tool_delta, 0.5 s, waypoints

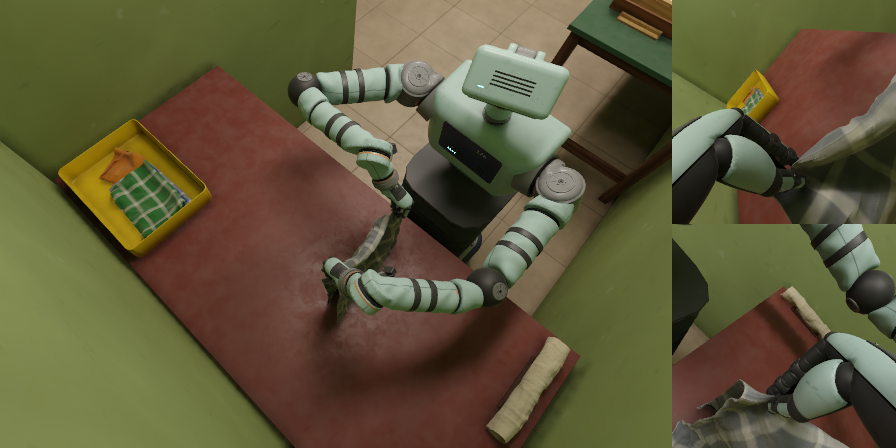R 178 954 463, 0 100 0, 73 1 -68, 0, tips 8 31 105, 16 39 104, 2 42 106. L 9 954 282, -6 100 6, 73 8 -68, 0, tips 13 -29 106, 20 -41 105, 2 -40 106. Base. Camera 1178, 1 91 40, 100 -1 0

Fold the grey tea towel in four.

R494444473507500500501t506520493i500490496m502492496 L493443477508500500501t502475490i496513493m501507497 B500500500
